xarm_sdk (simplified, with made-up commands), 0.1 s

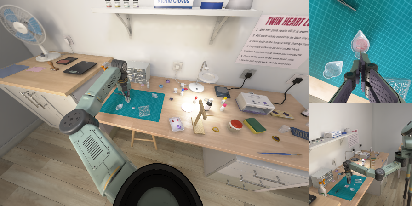R 784 246 62, 0 0 -100, 34 -94 0, 1. Base. Head 4 45. Camera 237 6 575, 70 5 -71, 7 -100 0
arm.set_servo_cartesian([784.3, 245.7, 61.8, -180.0, 0.1, 20.0])
arm.set_gripper_position(5)
base.move(0.0, 0.0, 0.0)
head.move(4.1, 45.1)

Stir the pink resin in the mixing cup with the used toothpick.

arm.set_servo_cartesian([795.6, 241.5, 61.8, -180.0, 0.2, 20.0])
arm.set_gripper_position(0)
